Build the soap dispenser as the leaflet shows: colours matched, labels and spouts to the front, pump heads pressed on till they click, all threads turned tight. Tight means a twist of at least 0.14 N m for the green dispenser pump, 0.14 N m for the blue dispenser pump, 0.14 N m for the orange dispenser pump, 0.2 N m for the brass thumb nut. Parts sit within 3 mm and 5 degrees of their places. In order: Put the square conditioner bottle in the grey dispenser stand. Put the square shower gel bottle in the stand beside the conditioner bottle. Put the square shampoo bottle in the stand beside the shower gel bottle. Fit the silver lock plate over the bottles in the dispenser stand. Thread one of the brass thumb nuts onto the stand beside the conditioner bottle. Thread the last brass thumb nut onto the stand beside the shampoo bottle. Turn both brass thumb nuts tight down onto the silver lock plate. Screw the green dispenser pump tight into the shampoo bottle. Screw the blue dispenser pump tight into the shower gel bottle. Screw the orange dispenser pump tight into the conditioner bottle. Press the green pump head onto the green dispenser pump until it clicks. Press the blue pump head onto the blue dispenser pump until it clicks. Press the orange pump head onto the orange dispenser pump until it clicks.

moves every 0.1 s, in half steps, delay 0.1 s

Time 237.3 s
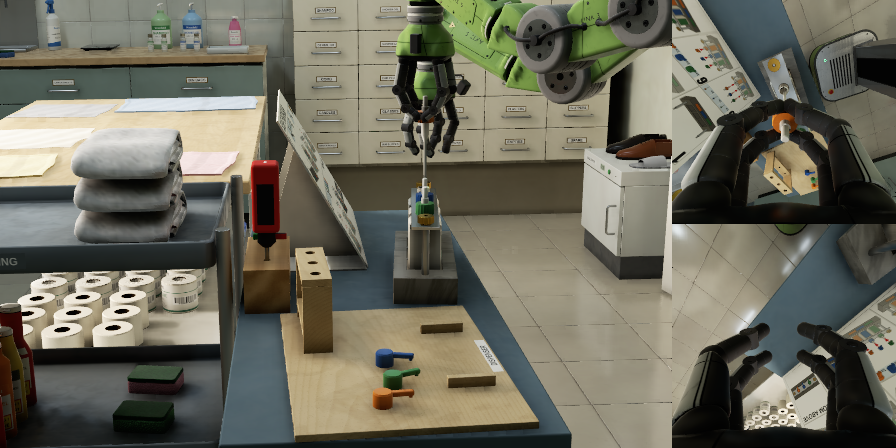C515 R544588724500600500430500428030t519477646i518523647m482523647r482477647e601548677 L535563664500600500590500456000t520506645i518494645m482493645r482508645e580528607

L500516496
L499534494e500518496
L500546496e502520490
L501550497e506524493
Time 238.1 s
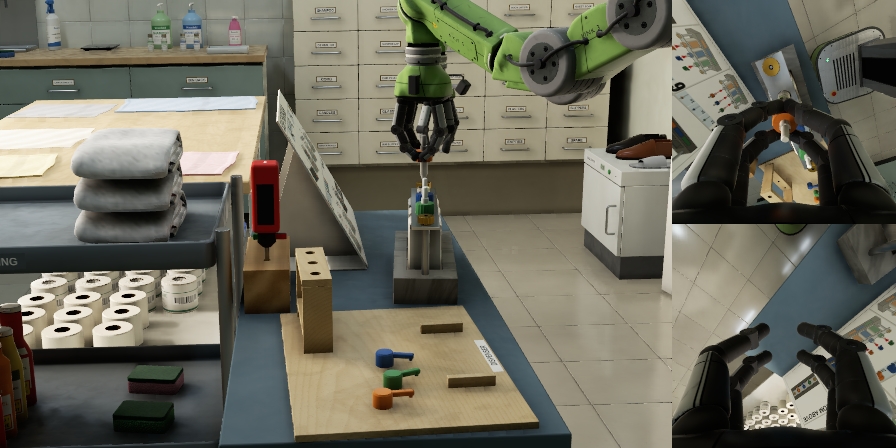C515 R544588724500600500430500428030t519477646i518523647m482523647r482477647e601549677 L535581664501600499590499456000t520506645i518494645m482493645r482508645e581536605

L503548497
L503542497
L501532497
L501522497
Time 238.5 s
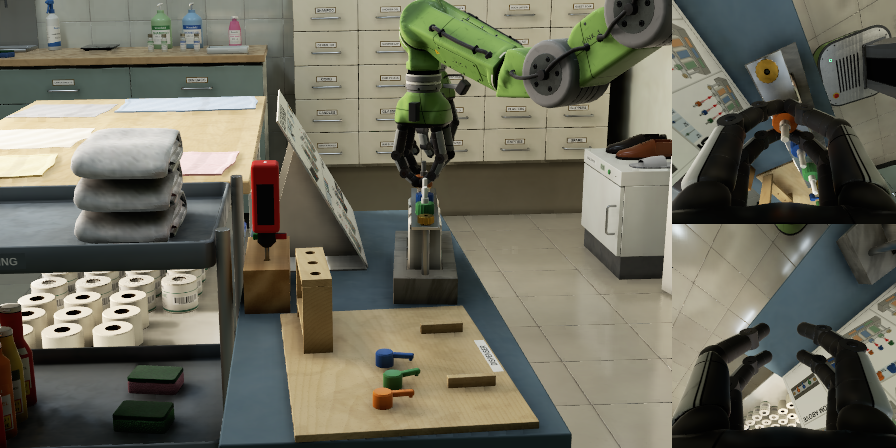C515 R544588724500600500430500428030t519477646i518523647m482523647r482477647e601549677 L535591664501600499590499456000t520506645i518494645m482493645r482508645e582539604

L503510497
L503502497
hold
hold
L503502497500546500500
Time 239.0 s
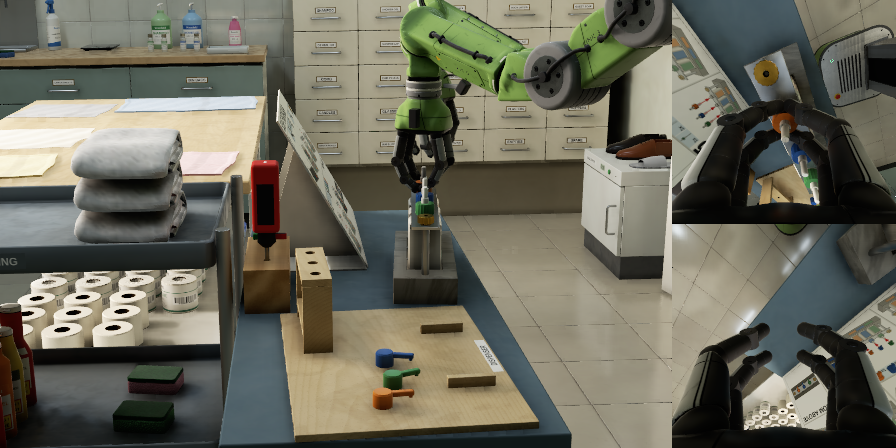C515 R544588724500600500430500428030t519477646i518523647m482523647r482477647e601549677 L535593664500600500590500456000t520506645i518494645m482493645r482508645e582540604

L503502497500592500500
L502502495500612500500
L502502495500616500500
L500502496500616500500
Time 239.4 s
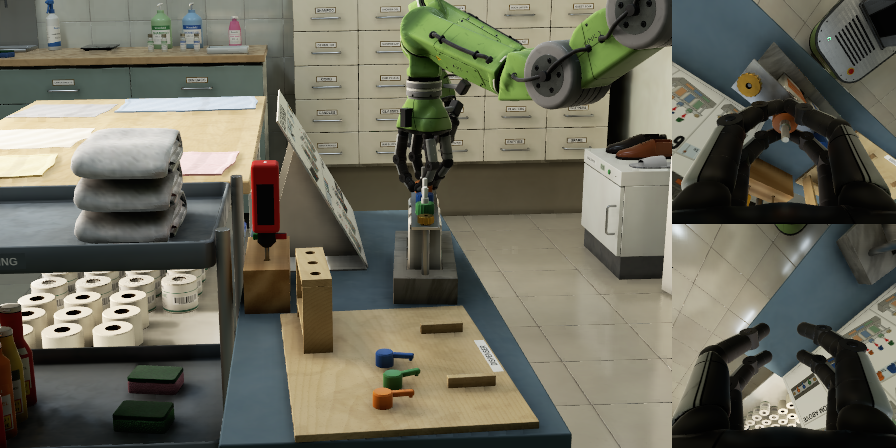C515 R544588724500600500430500428030t519477646i518523647m482523647r482477647e601549677 L535593664500600500556500417000t520506645i518494645m482493645r482508645e582540604

L500502496500616500500
L502502495500616500500
L500502496498618501500
L500502496498616501500
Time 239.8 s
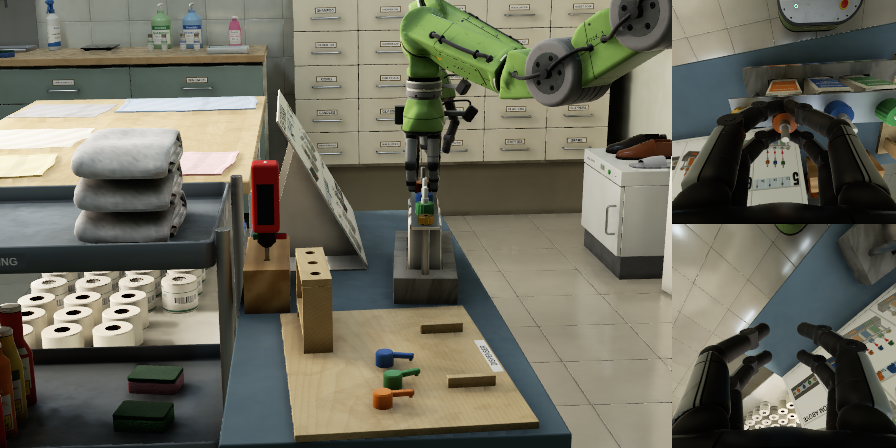C515 R544588724500600500430500428030t519477646i518523647m482523647r482477647e601549677 L535593664500600500476500403000t520506645i518494645m482493645r482508645e582539603

L500502496500616500500
L500502496500616500500
L500502496500616500500
L500502496500616500500
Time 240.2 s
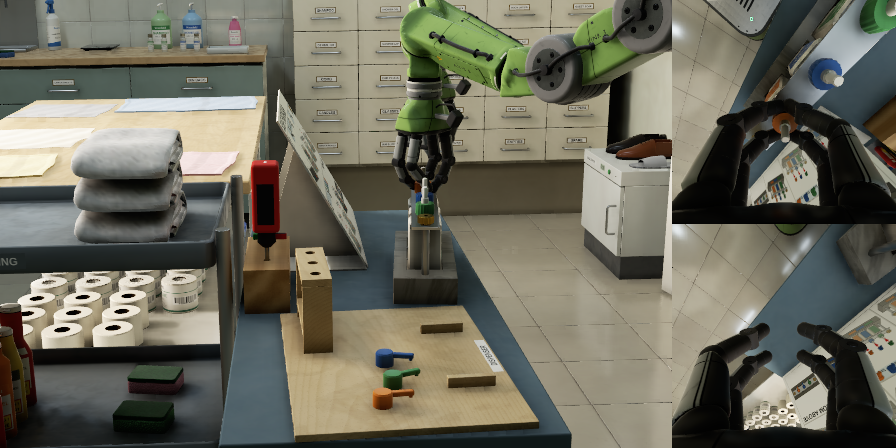C515 R544588724500600500430500428030t519477646i518523647m482523647r482477647e601549677 L535593664500600500412500453000t520505645i518493645m482493645r482508645e582538603

L498502496500616500500
L498502496501616502500
L500502496501616502500
L500502496499616503500
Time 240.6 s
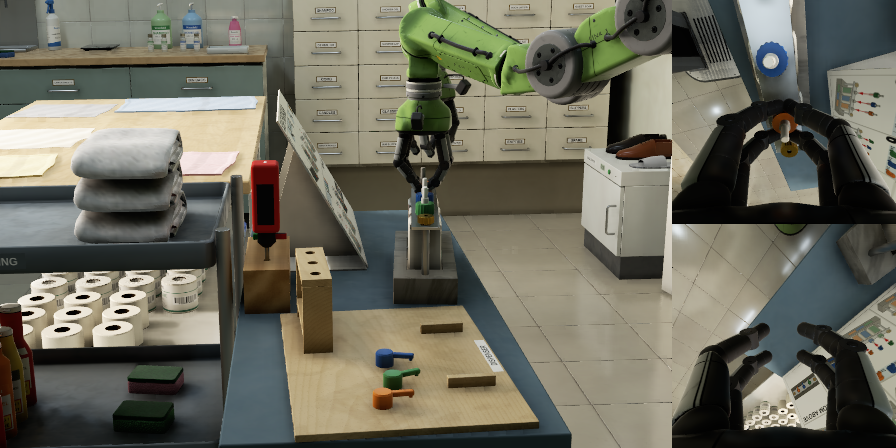C515 R544588724500600500430500428030t519477646i518523647m482523647r482477647e601549677 L535593664501600500406500534000t520505645i518493645m482493645r482508645e582536603

L499502498498618501500
L499502498500616500500
L501502497500616500500
L500502496501616502500
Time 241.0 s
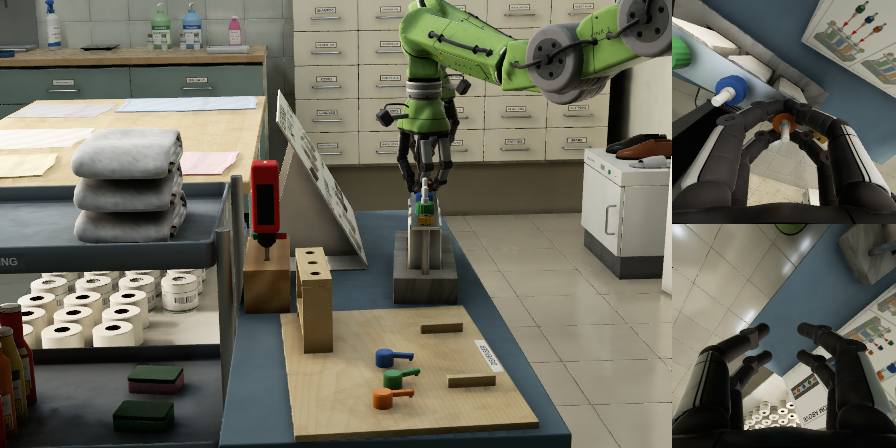C515 R544588724500600500430500428030t519477646i518523647m482523647r482477647e600549677 L535594664501600500462500592000t520505645i518493645m482493645r482508645e582534603

Re498498501 L500502496501618502500e500500500
L501502497500616500500
L501502497500616500500
L501502497500616500500
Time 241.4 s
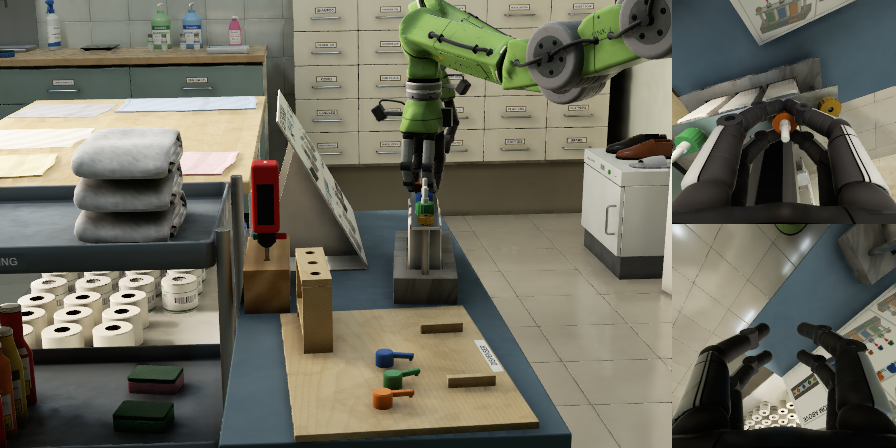C515 R544588724500600500430500428030t519477646i518523647m482523647r482477647e601548677 L535594664500600500543500590000t520505645i518493645m482493645r482508645e583533603

L501502497501616502500
L503502497501616502500
L503502497500610500500
L501502497500572500500
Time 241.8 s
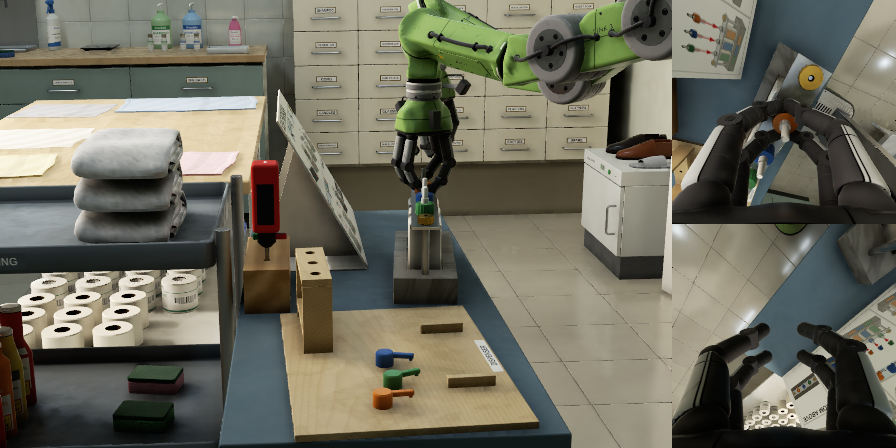C515 R544588724500600500430500428030t519477646i518523647m482523647r482477647e601548677 L535594664500600500596500529000t520505645i518493645m482493645r482508645e583531603

L501502497500528500500
hold
hold
L501498497
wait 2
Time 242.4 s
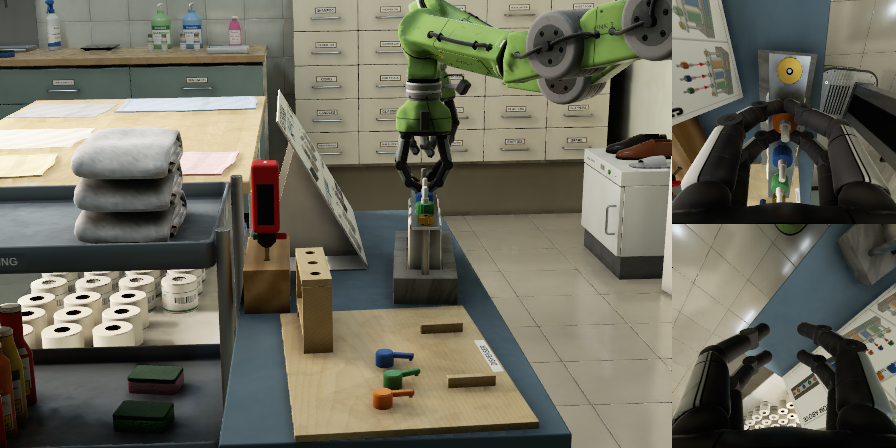C515 R544588724500600500430500428030t519477646i518523647m482523647r482477647e601548677 L535594664500600500600500498000t520505645i518493645m482493645r482508645e583529603

hold
Lt499492496i500514493m500514493r500485493
Lt499499499i500506497m500506497r500493497
Lt499509501i500494500m500494500r500505500
Lt499513502i500488502m500488502r500510502
Lt499513502i500487502m500488502r500510501
Lt499509501i500489502m500491502r500509501
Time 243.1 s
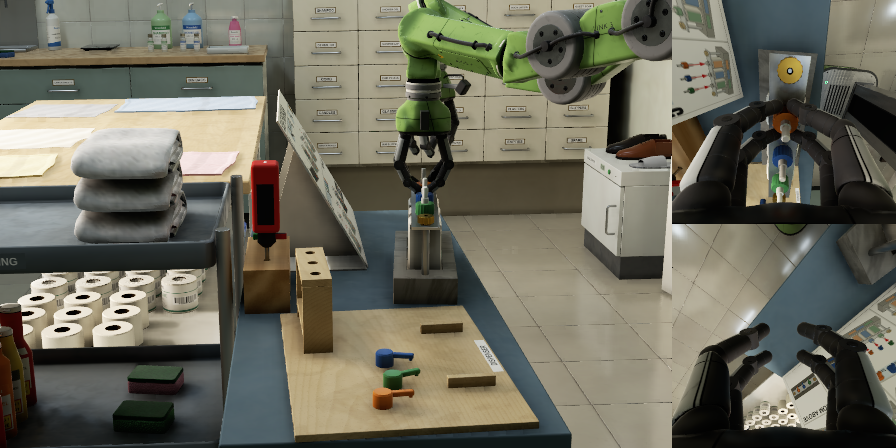C515 R544588724500600500430500428030t519477646i518523647m482523647r482477647e601548677 L535594664500600500600500498008t519513646i518489645m482488645r482513645e583529603

Lt500502500i500496500m500497500r500503500
Lt500499500
L503500497500482500500i500501500r500499500
L503500497500438500500
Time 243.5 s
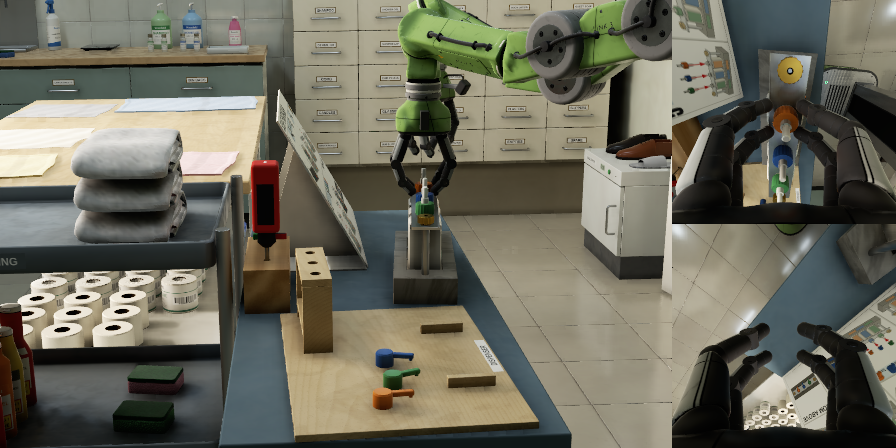C515 R544588724500600500430500428030t519477646i518523647m482523647r482477647e601548677 L535594664500600500600500498024t519520647i518480646m482481646r482520646e583530603

L503500497500400500500
L501500497500386500500
L503500497500382500500
L501498497500382500500
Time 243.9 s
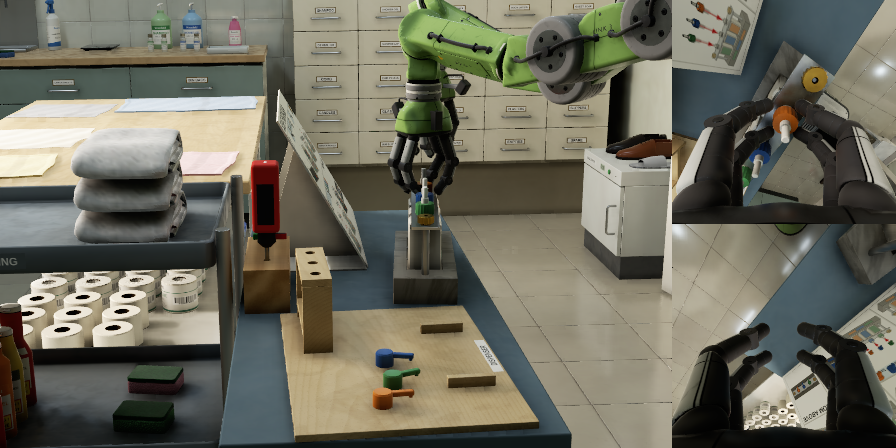C515 R544588724500600500430500428030t519477646i518523647m482523647r482477647e601548677 L535594664500600500583500556023t519519647i518480647m482481646r482519646e583532603

L504498498500382500500
L501496497500382500500
L503498497500382500500
L501498497500382500500
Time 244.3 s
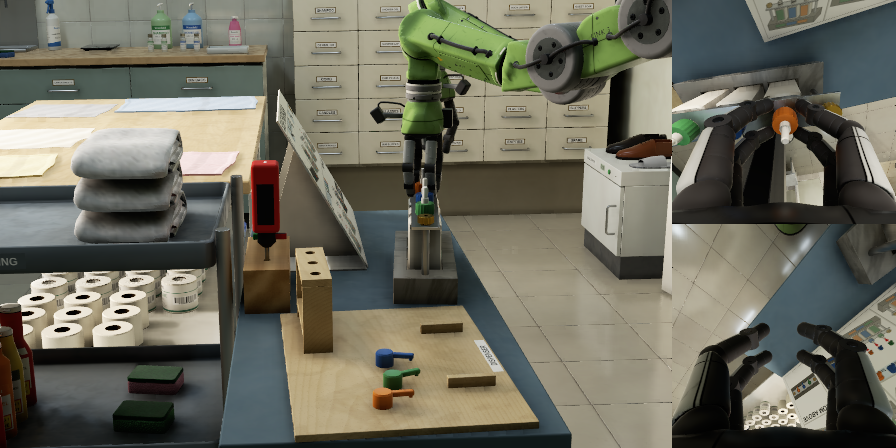C515 R544588724500600500430500428030t519477646i518523647m482523647r482477647e601548677 L535594664500600500512500599023t519519647i518480647m482481646r482519646e583534603

L502498499500382500500
L502498499500382500500
L503498497500382500500
L503498497500382500500
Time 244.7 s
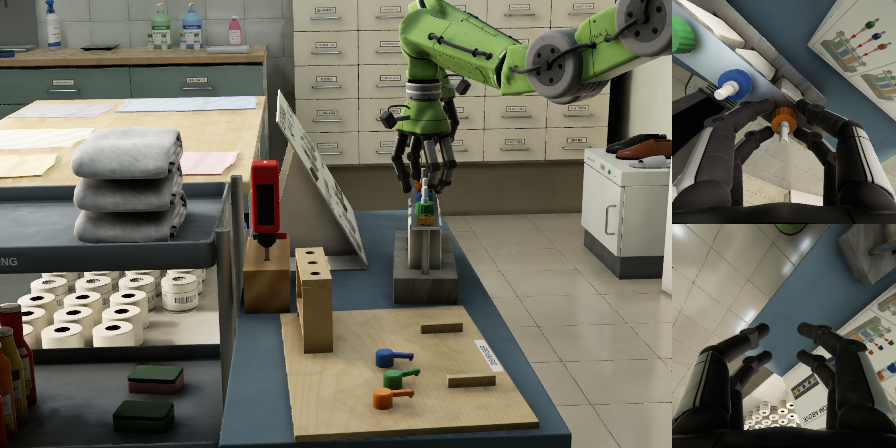C515 R544588724500600500430500428030t519477646i518523647m482523647r482477647e601548677 L535594664500600500432500574023t519519647i518480647m482481646r482519646e583536603

L501498497500382500500
L502498499500384500500
L502498499500382500500
L503498497500382500500
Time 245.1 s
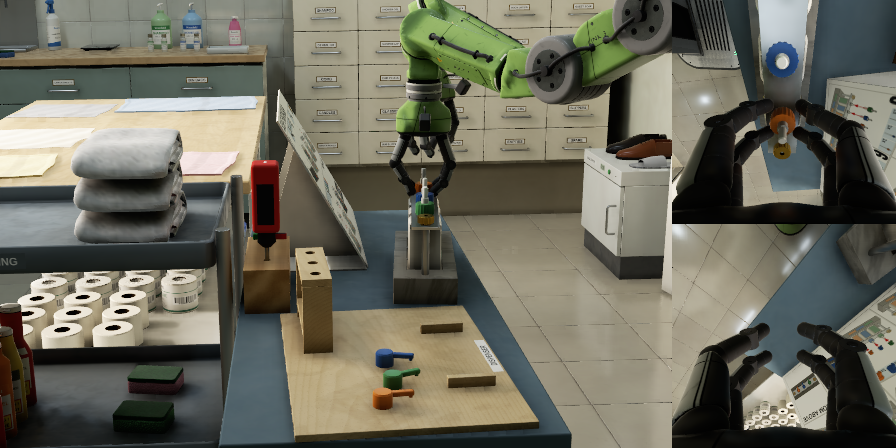C515 R544588724500600500430500428030t519477646i518523647m482523647r482477647e601548677 L535594664500600500400500497023t519519647i518480647m482481646r482519646e583538603

L503498497500382500500
L501498497500382500500
L501498497500382500500
L501498497500382500500
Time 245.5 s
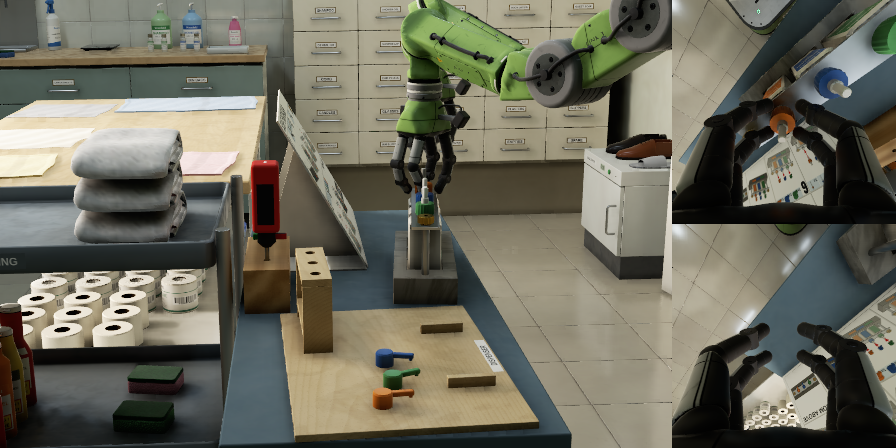C515 R544588724500600500430500428030t519477646i518523647m482523647r482477647e601548677 L535594664500600500437500422023t519519647i518480647m482481646r482519646e583539603

L502498499502380499500
L502496499502382499500
L503498497500382500500
L501498497500382500500
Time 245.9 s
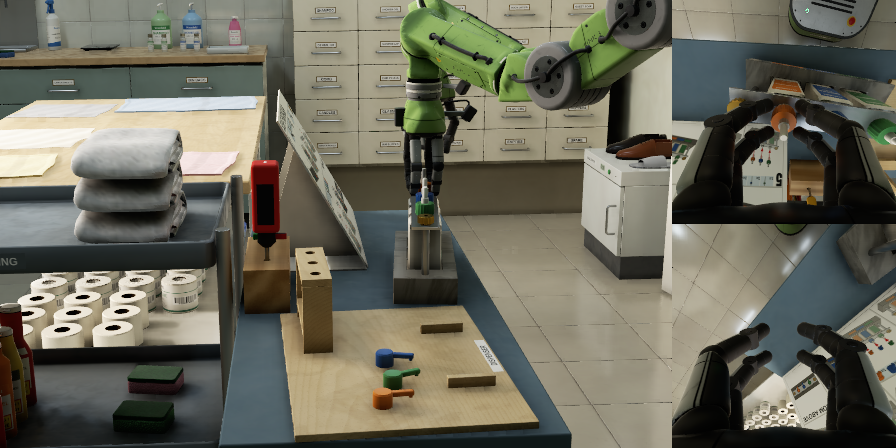C515 R544588724500600500430500428030t519477646i518523647m482523647r482477647e601548677 L535594664500600500518500402023t519519647i518480647m482481646r482519646e582540603

L503498497500382500500
L501498497500382500500
L501498497500400500500
L501498497500444500500
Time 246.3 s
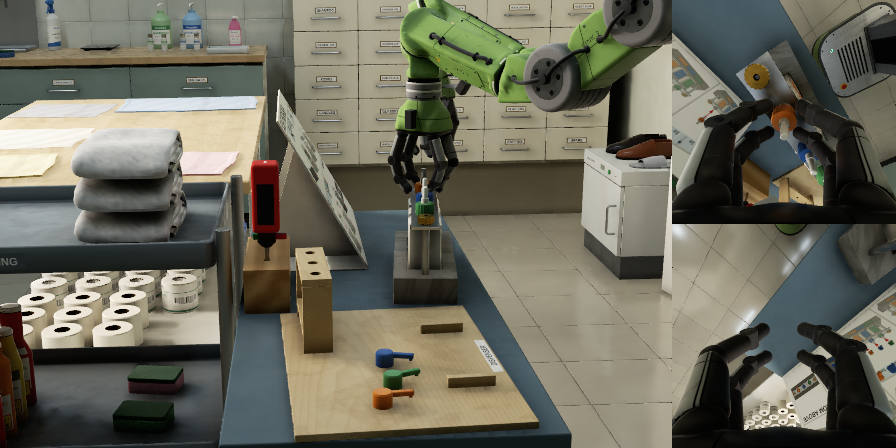C515 R544588724500600500430500428030t519477646i518523647m482523647r482477647e601548677 L535594664500600500586500450023t519519647i518480647m482481646r482519646e582541604

hold
L504498498501498502500
hold
hold
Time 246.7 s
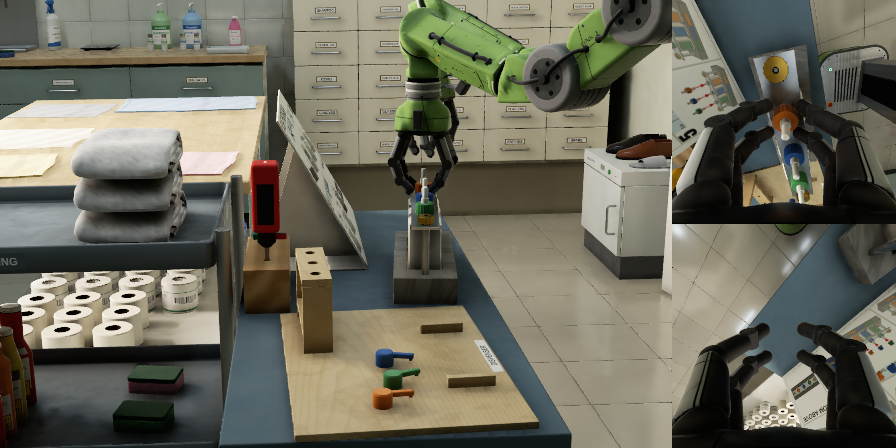C515 R544588724500600500430500428030t519477646i518523647m482523647r482477647e601548677 L535594664500600500596500473023t519519647i518480647m482481646r482519646e582541604

L501498497
Lt500498500i500502500m500501500r500499500
Lt500495500i500505500m500504500r500496500
Lt500495500r500496500
Lt500495500i500505500m500504500r500495500
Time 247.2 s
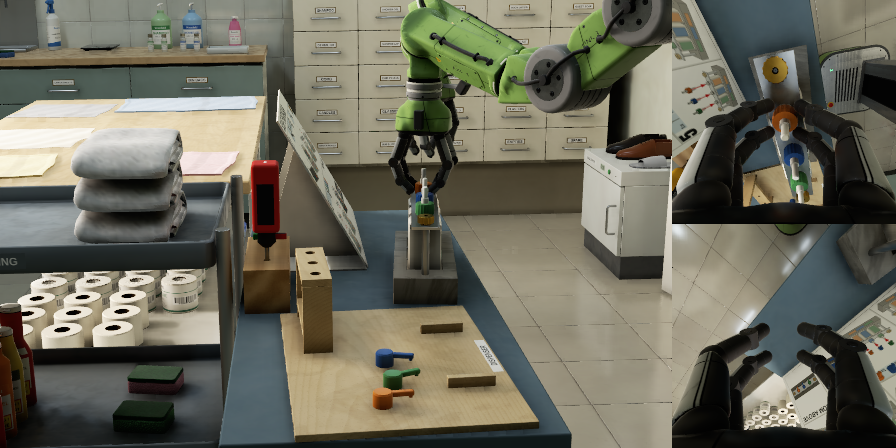C515 R544588724500600500430500428030t519477646i518523647m482523647r482477647e601548677 L535594664500600500596500473019t519517647i518482647m482482646r482518646e582541604

Lt500495500i500505500m500504500r500495500
Lt500499500i500505500m500504500r500495500
Li500505500m500504500r500495500
Li500500499m500504500r500495500
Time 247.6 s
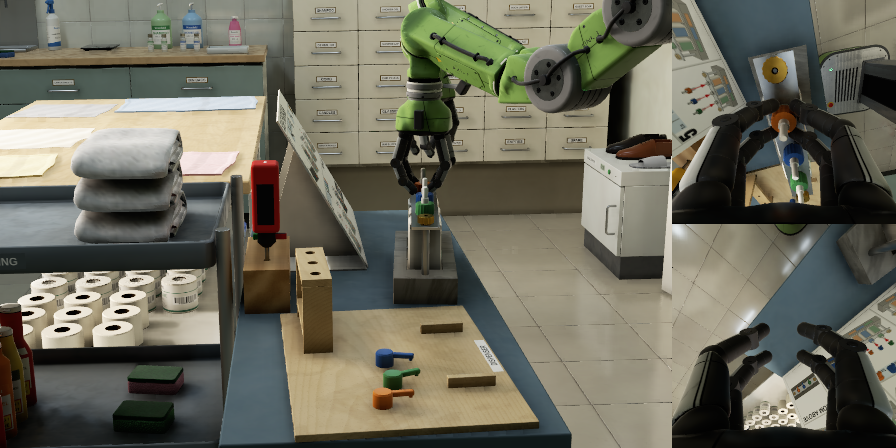C515 R544588724500600500430500428030t519477646i518523647m482523647r482477647e601548677 L535594664500600500596500472009t519513647i518488647m482487646r482512647e582541604

Lm500504501r500500499
Lm500505500r500501499
Lm500506500
Lt500497499i500502499m500504498r500496499
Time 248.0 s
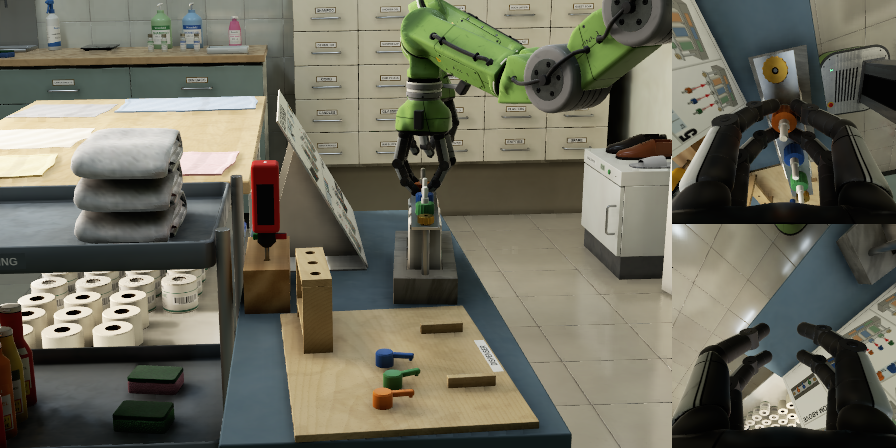C515 R544588724500600500430500428030t519477646i518523647m482523647r482477647e601548677 L535594664500600500596500472010t519513647i518487646m482490647r482512646e582541604

Lt500491496i500510496m500509495r500488495
Lt500486494i500517493m500515492r500481492
L501498497502502499500i500517493m500515493r500484493
L501498497500538500500t499492497i500511496m500511495r500490496
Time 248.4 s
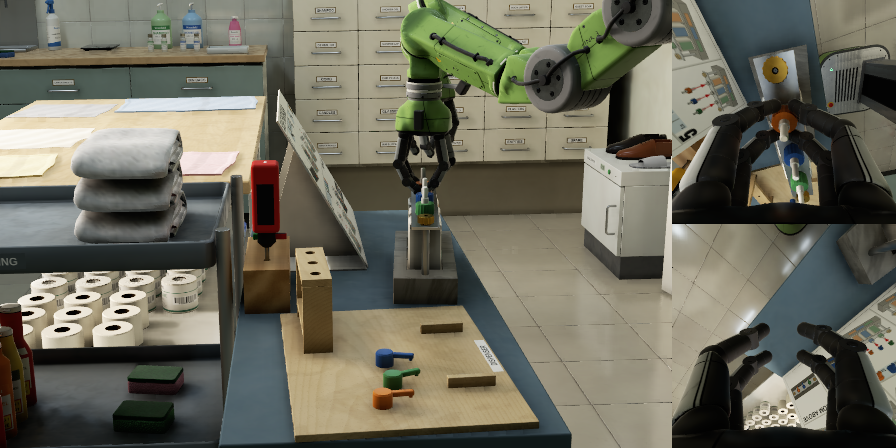C515 R544588724500600500430500428030t519477646i518523647m482523647r482477647e601548677 L535594664500600500596500472004t519510646i518490645m482494645r482507645e582541604

L503496497500584500500
L503496497500610500500t499493497i500512495m500512494r500489495
L503498497500618500500t499492496i500514494m500514493r500486494
L501498497500618500500t499490495i500516492m500516491r500485492
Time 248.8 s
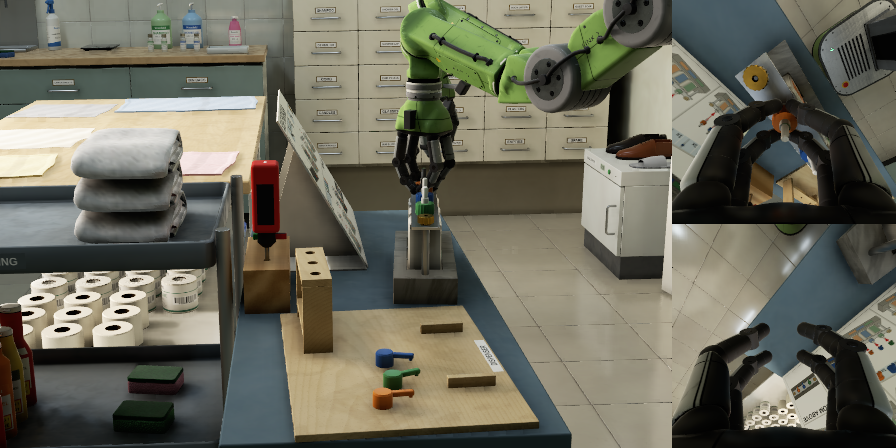C515 R544588724500600500430500428030t519477646i518523647m482523647r482477647e601548677 L535594664500600500571500430002t519509645i518490645m482495645r482507645e582541603

L501498497500618500500r500484492
L501498497500618500500t499489495i500517492m500517491r500483492
L501496497500618500500
L502496495500618500500
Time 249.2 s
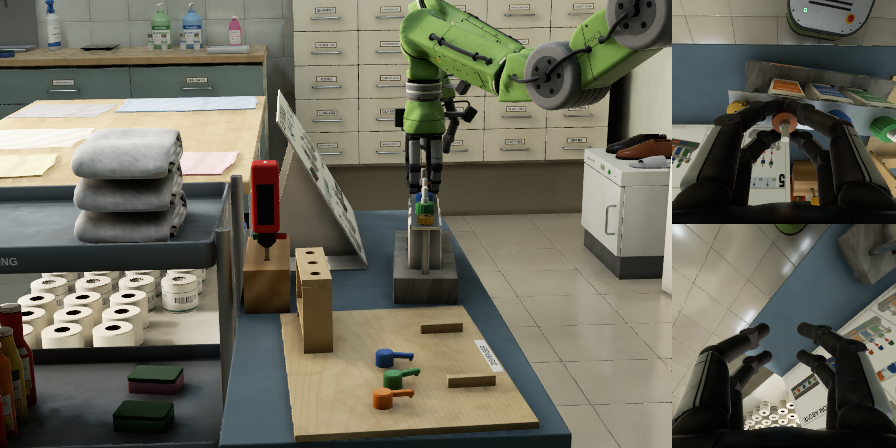C515 R544588724500600500430500428030t519477646i518523647m482523647r482477647e601548677 L535594664500600500493500400001t519508645i518491645m482495645r482507645e582540603

L500496496500618500500
L501498497500618500500
L500496496501618502500
L500496496501618502500
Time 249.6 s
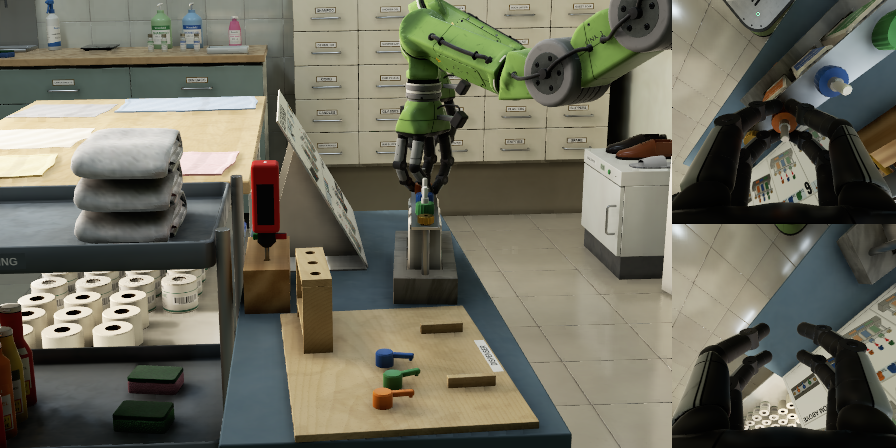C515 R544588724500600500430500428030t519477646i518523647m482523647r482477647e601548677 L535594664501600500420500440001t519507645i518491645m482495645r482507645e582539603

L500498496501618502500
L500498496500616500500
L498496496498616501500
L498496496499618503500
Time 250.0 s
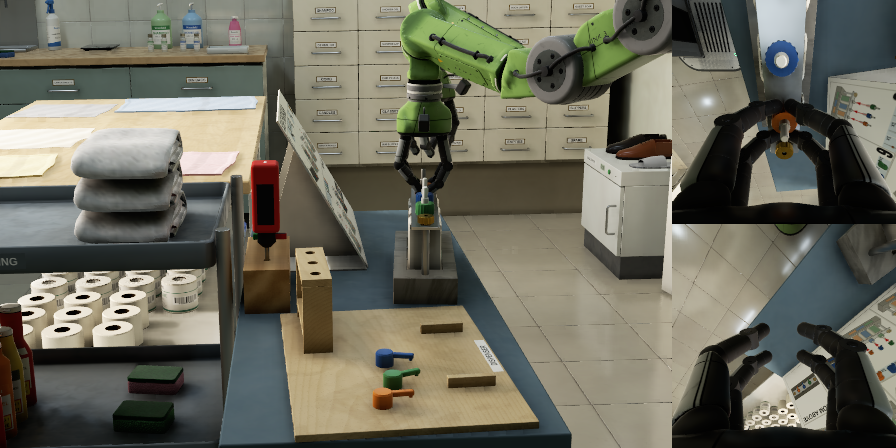C515 R544588724500600500430500428030t519477646i518523647m482523647r482477647e601548677 L535594664500600500402500521000t519507645i518491645m482495645r482507645e583538603

L498496496501618502500
L498496496500618500500
L499496498500618500500
L499496498501618502500
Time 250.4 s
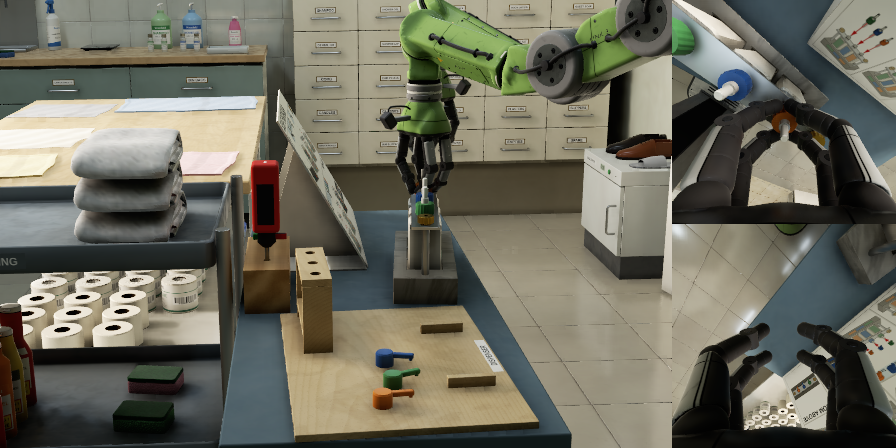C515 R544588724500600500430500428030t519477646i518523647m482523647r482477647e601548677 L535594664501600500452501588000t519507645i518491645m482496645r482506645e583536603

L499496498501618502500
L499496498501618502500
L499496498502618499500
L499496498502618499500
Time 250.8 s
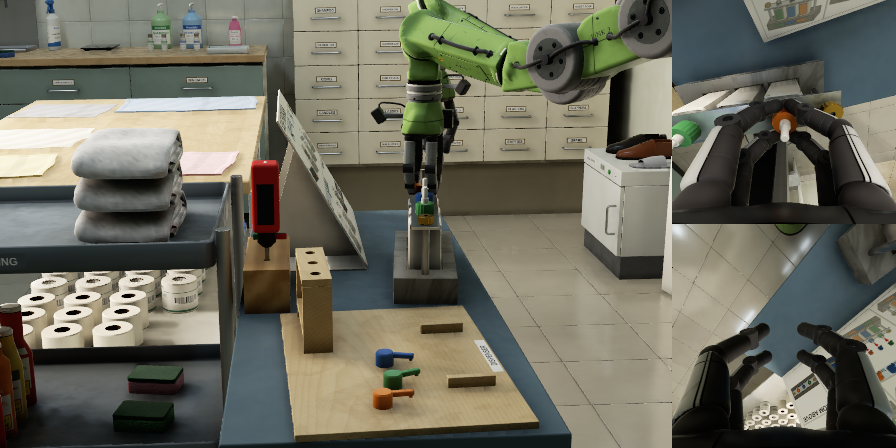C515 R544588724500600500430500428030t519477646i518523647m482523647r482477647e601548677 L535594664500600499535500594000t520507645i518491645m482497645r482505645e583534603

L502496499500618500500
L502496499501618502500
L502496499500614500500
L503496497500580500500
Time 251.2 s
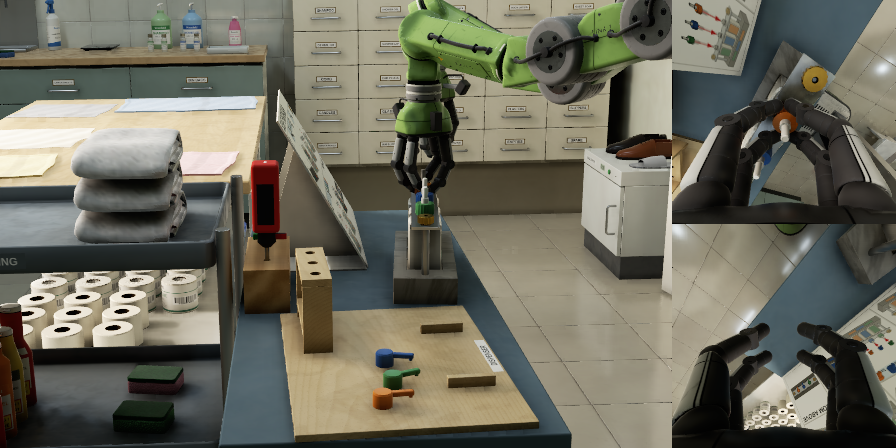C515 R543588724500600500430500428030t519477646i518523647m482523647r482477647e601548677 L535594664500600500594500535000t520507645i518491645m482497645r482505645e583531603

L503496497500534500500
Lt499492496i500515493m500513493r500488494
Lt499495498i500511496m500509496r500491496
hold
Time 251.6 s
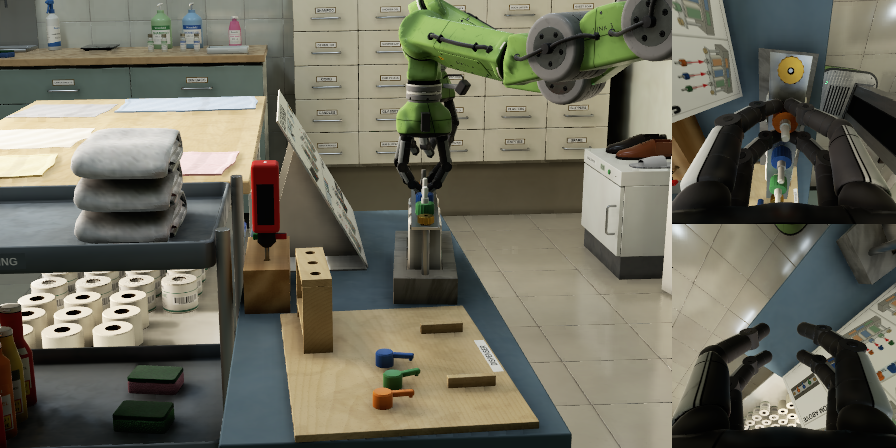C515 R544588724500600500430500428030t519477646i518523647m482523647r482477647e601548677 L535594664500600500600500500000t520507645i518491645m482497644r482505645e583530603

Li500511495
Lm500509495
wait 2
L504496498i500510496m500508496r500492496
Lt499500499i500504498m500500499r500499499
Lt499507500i500495500m500489501r500509501
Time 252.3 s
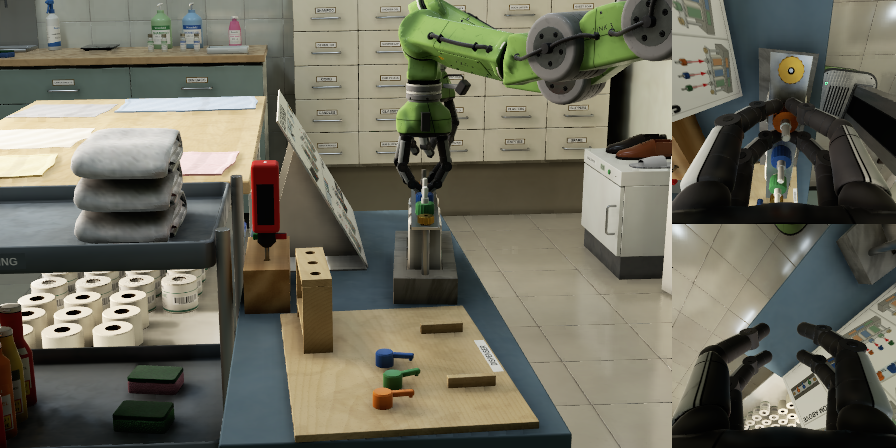C515 R544588724500600500430500428030t519477646i518523647m482523647r482477647e601548677 L535594664500600500600500500001t520508646i518491645m482497645r482505645e583530603

Lt499510501i500490501m500485502r500513502
Lt499510501i500490501m500485501r500514501
Lt498507501m500491501r500512501
Lt499502500i500498500m500497500r500505500
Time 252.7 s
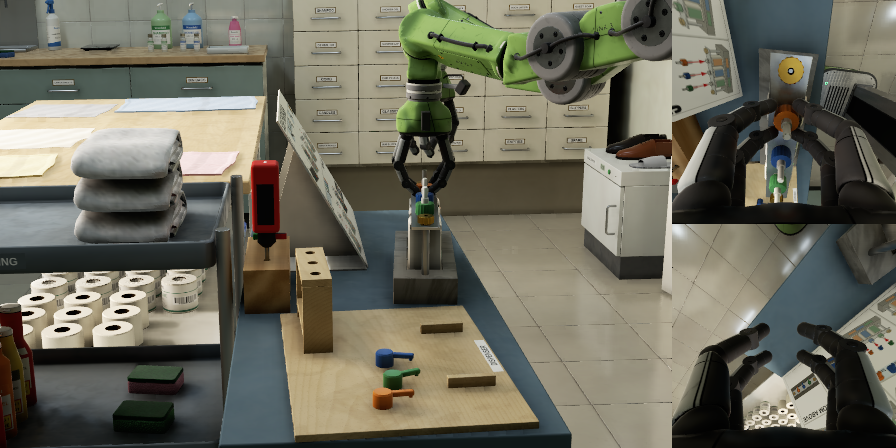C515 R544588724500600500430500428030t519477646i518523647m482523647r482477647e601548677 L535594664500600500600500500019t519518646i518483646m482484646r482516646e583530603

Lt500499500r500500501
L501500497500486500500r500498500
L501498497500446500500
L501498497502412499500
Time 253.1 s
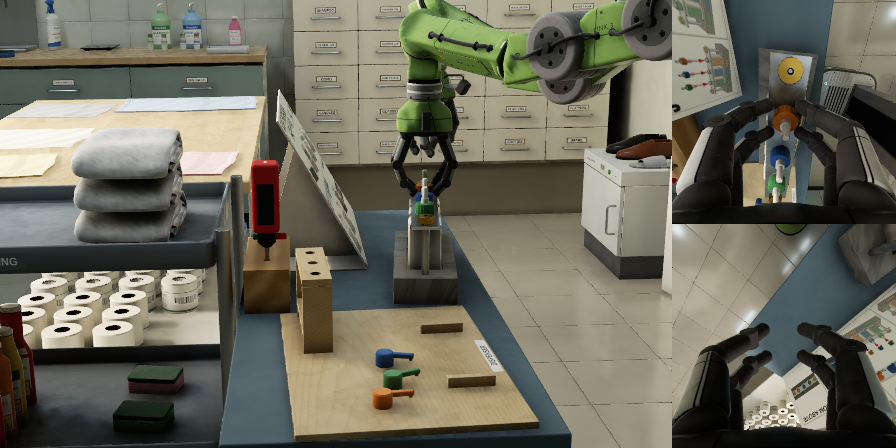C515 R544588724500600500430500428030t519477646i518523647m482523647r482477647e601548677 L535594664500600500600500504023t519519646i518481646m482481646r482520647e583530603

L501498497502400499500
L503500497500398500500
L503498497498398501500
L502498499500396500500
